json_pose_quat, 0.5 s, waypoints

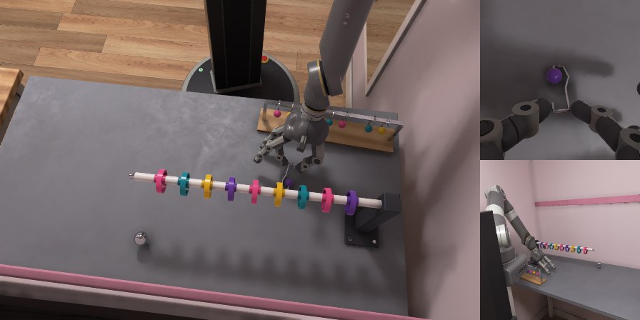R 619 29 852, 34 -23 -91, -55 -83 1, 23, tips 0 -23 176, 30 95 176, 0 23 178, -30 95 176. Base. Camera 957 -191 1784, -37 7 -92, 20 98 0
{"arm": {"position": [0.619, 0.029, 0.852], "rotation": [0.063, 0.936, -0.282, 0.199], "gripper": 0.023, "thumb": [0.000, -0.023, 0.176], "index": [0.030, 0.095, 0.176], "middle": [0.000, 0.023, 0.178], "ring": [-0.030, 0.095, 0.176]}, "base": [0.000, 0.000, 0.000]}

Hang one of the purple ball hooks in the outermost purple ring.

{"arm": {"position": [0.633, 0.023, 0.857], "rotation": [0.119, 0.916, -0.324, 0.203], "gripper": 0.038, "thumb": [0.000, -0.032, 0.176], "index": [0.030, 0.122, 0.159], "middle": [0.000, 0.030, 0.178], "ring": [-0.030, 0.121, 0.160]}}
